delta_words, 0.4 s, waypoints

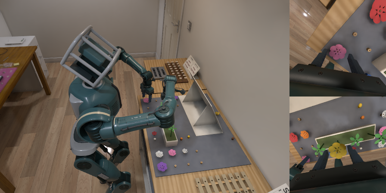R 157 828 884, 0 100 0, 14 0 -99, 61. L 32 955 1116, 0 100 -1, 62 -1 -79, 66. Base. Camera 1000, 1 64 77, 100 -2 0

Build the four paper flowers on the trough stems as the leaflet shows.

R right 0 L down 13 B500500500
